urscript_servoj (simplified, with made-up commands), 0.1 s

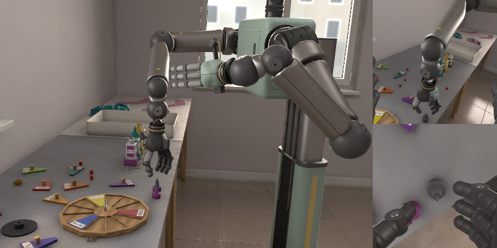R joints 90 5 -122 92 -58 -1 -44, 463 -5 81, 0 0 -100, -76 -65 0, 43, tips 0 -31 144, 23 29 147, 0 30 146, -23 29 146. L joints -15 47 47 136 -69 38 158, 379 225 463, 33 -93 -16, -94 -34 4, 126, tips 0 76 145, 23 -74 147, 0 -74 147, -23 -74 147. Torso joints 843. Base. Camera 630 1355 585, -19 -95 -23, -98 19 4
right: servoj([1.5765, 0.0905, -2.1338, 1.6063, -1.0113, -0.0132, -0.7700])
right: rq_move(167)
right: set_thumb([0.000, -0.031, 0.144])
right: set_index([0.023, 0.029, 0.147])
right: set_middle([0.000, 0.030, 0.146])
right: set_ring([-0.023, 0.029, 0.146])
left: servoj([-0.2676, 0.8159, 0.8187, 2.3820, -1.2060, 0.6687, 2.7586])
left: rq_move(0)
left: set_thumb([0.000, 0.076, 0.145])
left: set_index([0.023, -0.074, 0.147])
left: set_middle([0.000, -0.074, 0.147])
left: set_ring([-0.023, -0.074, 0.147])
set_torso([0.843])
set_base([0.000, 0.000, 0.0000])

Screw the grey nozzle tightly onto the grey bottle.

right: servoj([1.5615, 0.0889, -2.1414, 1.5950, -1.0015, -0.0223, -0.7763])
right: rq_move(168)
right: set_thumb([0.000, -0.031, 0.145])
right: set_middle([0.000, 0.031, 0.146])
left: servoj([-0.2676, 0.8161, 0.8184, 2.3812, -1.2060, 0.6689, 2.7586])
set_base([0.000, 0.000, -0.0001])
